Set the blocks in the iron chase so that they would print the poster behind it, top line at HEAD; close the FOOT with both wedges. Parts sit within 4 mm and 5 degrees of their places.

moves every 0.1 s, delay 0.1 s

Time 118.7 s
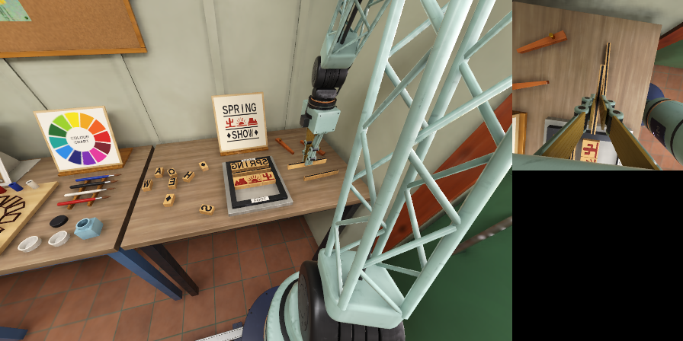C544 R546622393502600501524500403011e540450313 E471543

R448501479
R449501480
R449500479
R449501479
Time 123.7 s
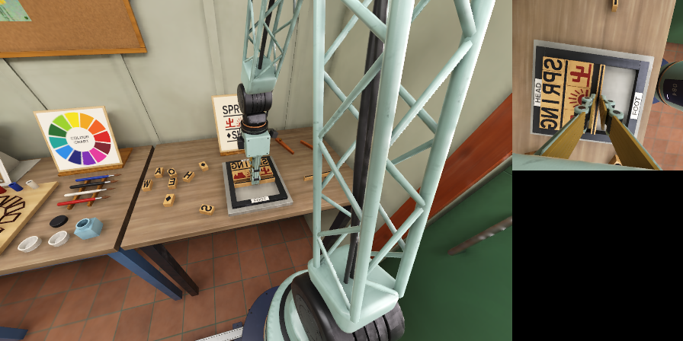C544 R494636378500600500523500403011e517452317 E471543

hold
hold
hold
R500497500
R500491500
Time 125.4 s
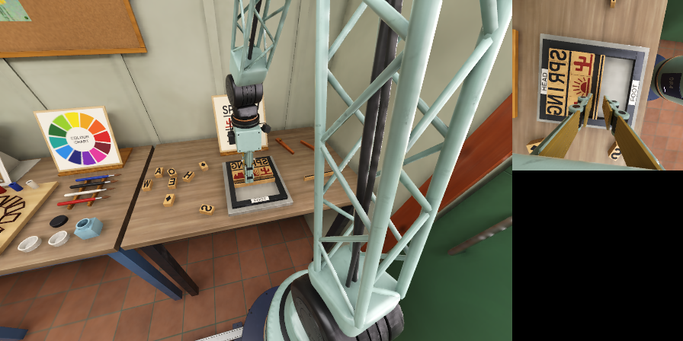C544 R485629376501600500522500402035e515451311 E471543

R450500487499502501500
R451500488499502502500
R450500488499502503500
R450500488499502503500
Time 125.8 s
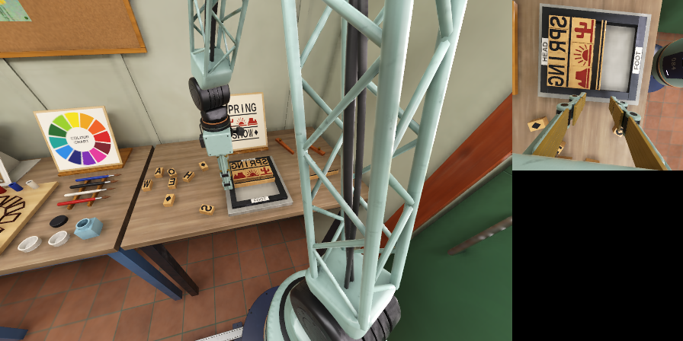C544 R464629370502600501518500402062e505452310 E471543

R450500487499502503500
R450501488499502502500
R451500488499502502500
R450500488499502503500
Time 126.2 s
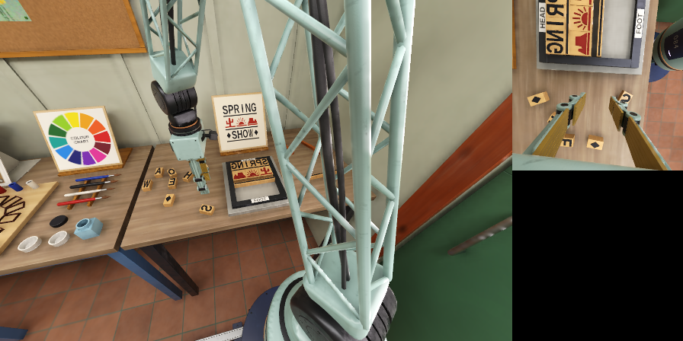C544 R442629365503600501515500401062e494455309 E471543

R451500488499502503500
R452501489499502503500
R456501489499502503500
R463504491499502502500
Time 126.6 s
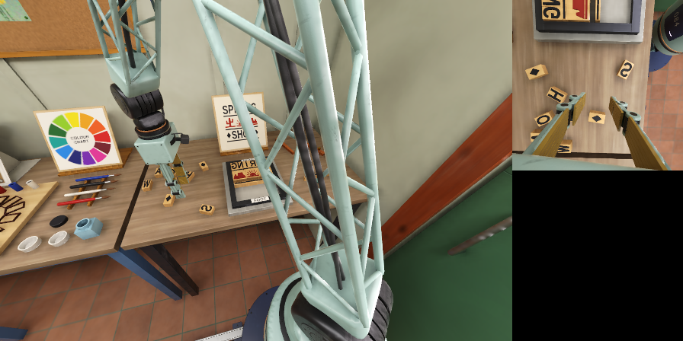C544 R421629359502600501512501401062e482458309 E471543

R472506493499502502500
R483509496
R493510499
R498510500500501502500
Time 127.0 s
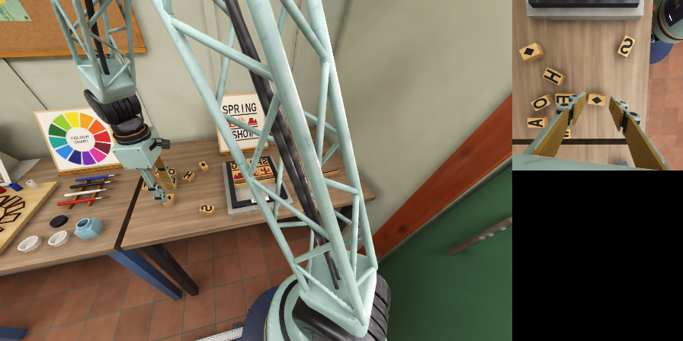C544 R408632356502600500509500400062e473462310 E471543

R500508500
hold
hold
hold
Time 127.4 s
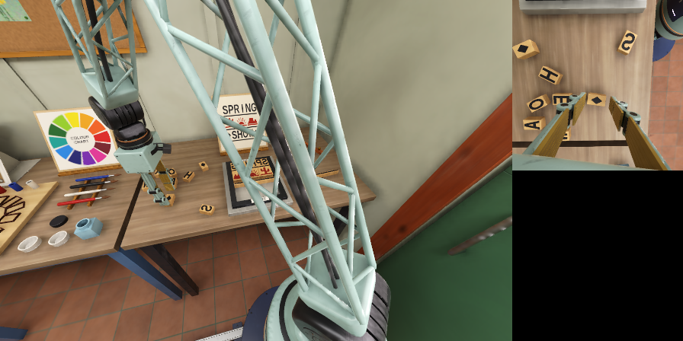C544 R408635356501600500508500400062e473463310 E471543

hold
R499504501
R499508502
R500511502
